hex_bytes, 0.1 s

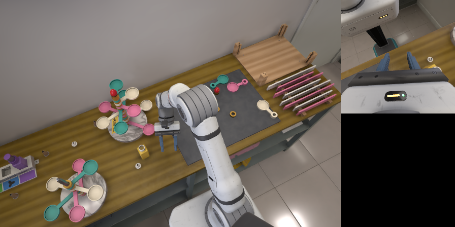R -56 1016 384, 4 71 -71, -100 -1 -6, 48. Base. Camera 1193, -4 87 48, 100 5 0

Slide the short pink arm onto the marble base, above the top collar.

7916DB7D289D7F976D8FD800800800
